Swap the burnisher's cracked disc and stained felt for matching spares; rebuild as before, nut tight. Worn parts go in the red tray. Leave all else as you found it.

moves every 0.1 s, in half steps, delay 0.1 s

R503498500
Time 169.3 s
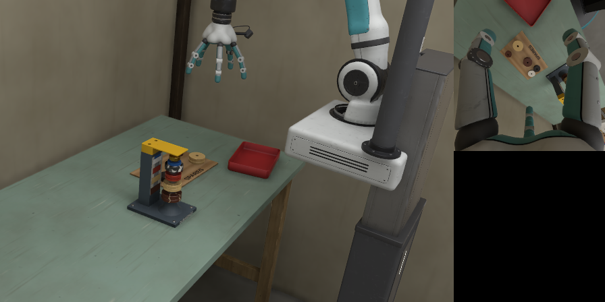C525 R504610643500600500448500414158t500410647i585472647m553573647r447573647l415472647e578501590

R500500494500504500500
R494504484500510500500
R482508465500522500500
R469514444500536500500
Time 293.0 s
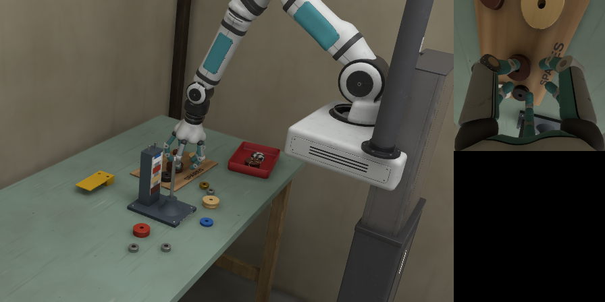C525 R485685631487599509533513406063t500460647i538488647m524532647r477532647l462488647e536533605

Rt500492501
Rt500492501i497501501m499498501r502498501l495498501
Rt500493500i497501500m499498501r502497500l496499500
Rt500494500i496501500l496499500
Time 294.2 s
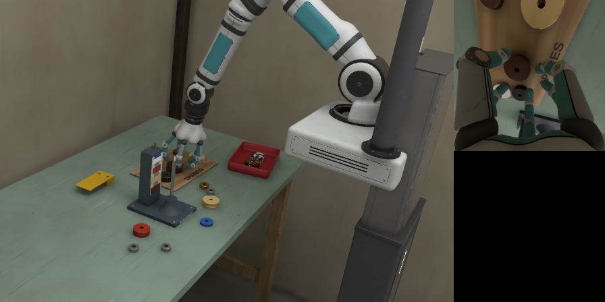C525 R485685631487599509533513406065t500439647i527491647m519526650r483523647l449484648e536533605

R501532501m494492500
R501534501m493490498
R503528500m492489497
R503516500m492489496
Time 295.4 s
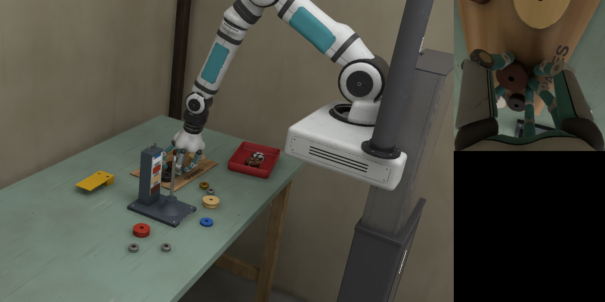C525 R485693631487599509533513406040t500447647i526491646m503504644r484522646l447483647e533539606

Rt500510499l510501498
Rt500510499m500498499l512499498
Rm499496499l513497498
Rt500507499m497494498l513494499
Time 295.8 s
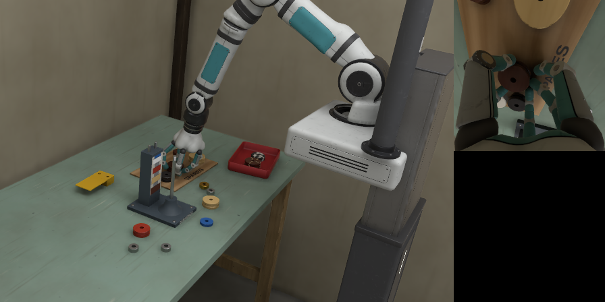C525 R485693631487599509533513406040t500450647i526491646m504506645r484522646l449486646e533539606

hold
hold
R503488500
R501478501
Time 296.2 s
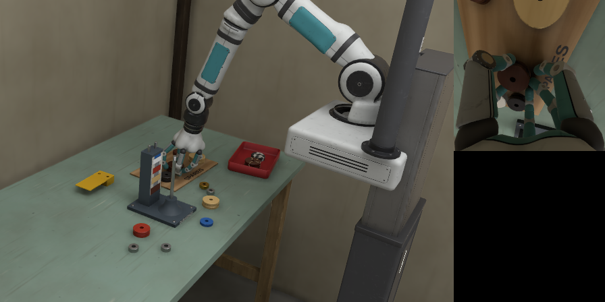C525 R486693631487599509533513406039t500449647i526491646m504505646r484522646l448484647e533539606

R501482501
R503492500
hold
hold
hold
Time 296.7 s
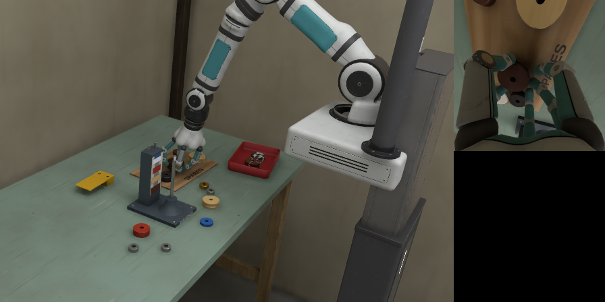C525 R485690631487599509533512406039t500449647i526491646m504505646r484522646l449484647e534537606

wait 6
R503482500
R501464499
R502438487
R504422472500502500500
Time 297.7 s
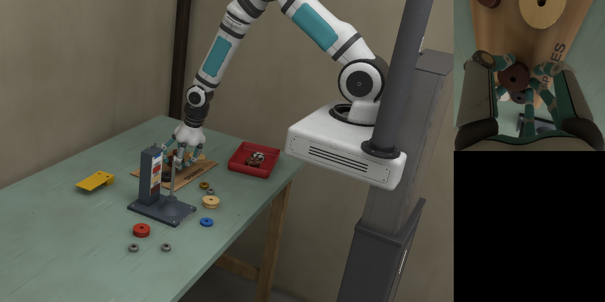C525 R485687631487599509533513406039t500449647i526491646m504505646r484522646l449484647e536534605

R504418448500504500500
R506424425499504499500
R505428415499504499500
R503432414499504499500
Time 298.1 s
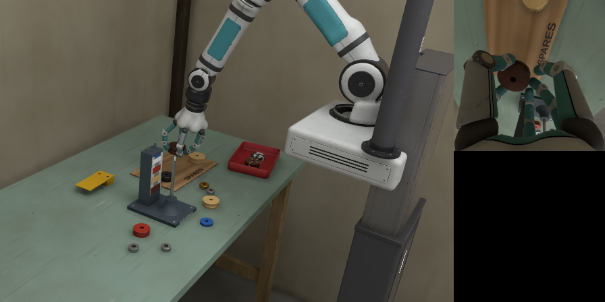C525 R486670620487599509531513406039t500449647i526491646m504505646r484522646l449484647e544521595

R503432414499504499500
R503432414499506499500
R505434412499506499500
R505438410497504497500
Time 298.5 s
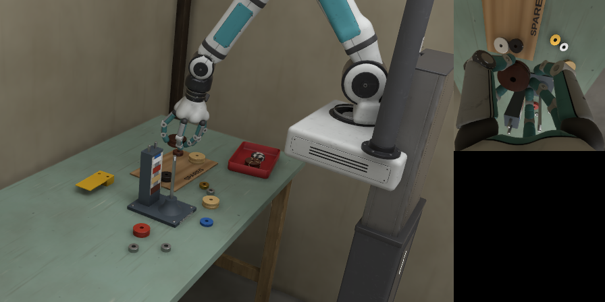C525 R486655600488599509527512405039t500449647i526491646m504505646r484522646l449484647e553511583

R505452404496504498500
R503470398497506500500
R504486400499506499500
R504500411499506499500
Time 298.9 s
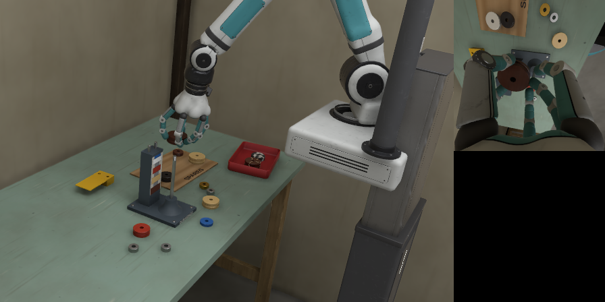C525 R487645579490599509523511403039t500449647i526491646m504505646r484522646l449484647e561506573

R505510439
R503514468
R502508487
hold
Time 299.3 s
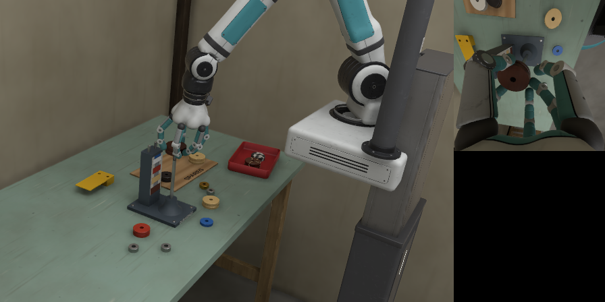C525 R488647565491599509521511403039t500449647i526491646m504505646r484522646l449484647e560507568

hold
hold
hold
R503500503
R503502503499500499500
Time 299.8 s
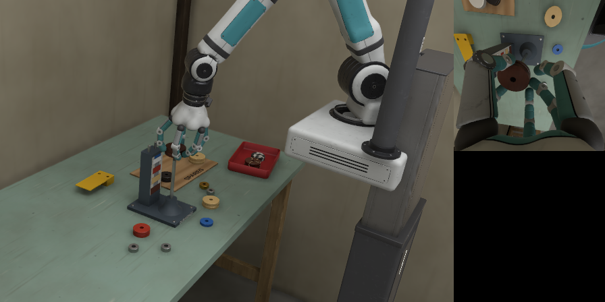C525 R488647564491599509521510403039t500449647i526491646m504505646r484522646l449484647e559507568

R501504501
R503506500
R503508500
R504506502
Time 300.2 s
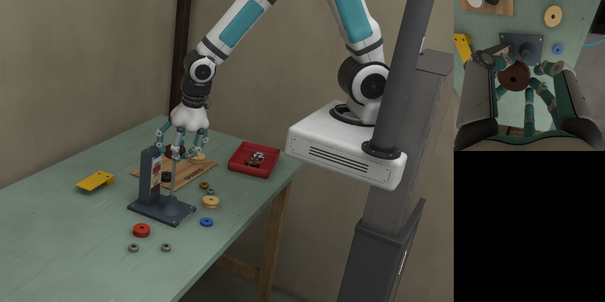C525 R488649564491599508521510403039t500449647i526491646m504505646r484522646l449484647e558508568

R503502500
R503500500
hold
hold
R503508500
